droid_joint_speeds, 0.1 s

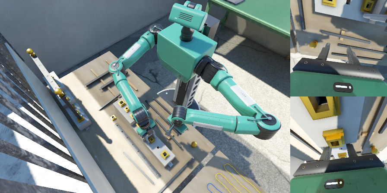R joints 82 -4 -88 74 -93 65 -13, 567 245 87, 0 43 -90, -100 0 0, 43. L joints 118 68 -117 128 -83 83 -123, 443 321 151, 0 0 -100, 0 -100 0, 52. Torso joints 594. Base. Camera 805 517 1121, -34 -43 -84, -76 65 -3

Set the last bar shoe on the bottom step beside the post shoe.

[0.19, 0.11, 0.11, 0.34, 0.06, 0.16, 0.26, 0.61, 0.00, 0.00, 0.00, 0.00, 0.00, 0.00, 0.00, 0.53, 0.000, 0.000, 0.000, 0.00]
